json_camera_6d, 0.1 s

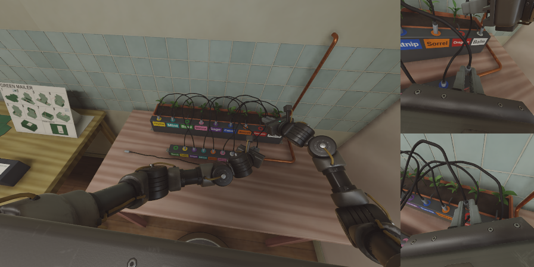R 325 -69 770, -21 -36 91, 93 -35 8, 11. L 260 76 734, 56 -19 81, 79 41 -45, 12. Base. Camera 734, 0 -63 -78
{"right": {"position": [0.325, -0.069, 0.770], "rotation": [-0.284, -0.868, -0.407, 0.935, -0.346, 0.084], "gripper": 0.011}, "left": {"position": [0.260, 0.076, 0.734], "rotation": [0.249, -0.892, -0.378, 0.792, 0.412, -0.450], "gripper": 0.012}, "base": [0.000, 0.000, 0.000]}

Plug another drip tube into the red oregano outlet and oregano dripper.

{"right": {"position": [0.326, -0.059, 0.782], "rotation": [-0.201, -0.889, -0.411, 0.927, -0.308, 0.213], "gripper": 0.000}, "left": {"position": [0.259, 0.085, 0.751], "rotation": [0.304, -0.837, -0.454, 0.751, 0.504, -0.427], "gripper": 0.000}, "base": [0.000, 0.000, 0.000]}
